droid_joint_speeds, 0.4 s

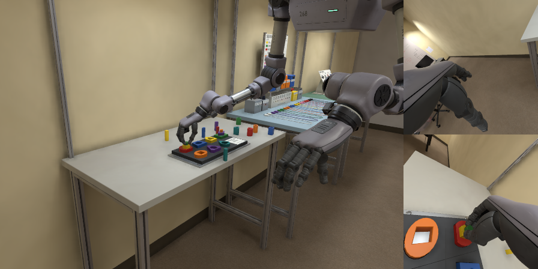R joints -12 10 85 -6 -32 22, 406 -366 918, 8 -3 -100, 97 -22 8, 9, tips 15 35 124, 21 59 126, 5 60 125, -12 43 56, -28 39 51. L joints -3 20 105 22 -58 -7, 493 357 1074, 12 3 -99, -98 18 -11, 96, tips 15 12 123, 26 -105 124, 5 -106 125, -16 -106 122, -40 -102 103. Torso joints 726. Base. Camera 942 713 1340, -47 -83 -31, -87 49 2

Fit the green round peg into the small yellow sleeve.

[0.00, 0.00, 0.01, 0.00, 0.00, 0.00, 0.85, 0.000, -0.010, 0.001, 0.000, 0.011, 0.001, 0.000, 0.011, 0.001, 0.000, 0.000, 0.000, 0.000, 0.000, 0.000, 0.00, 0.00, 0.00, 0.00, 0.00, 0.00, 0.00, 0.000, 0.000, 0.000, 0.000, 0.000, 0.000, 0.000, 0.000, 0.000, 0.000, 0.000, 0.000, 0.000, 0.000, 0.000, 0.000, 0.000, 0.000, 0.000]
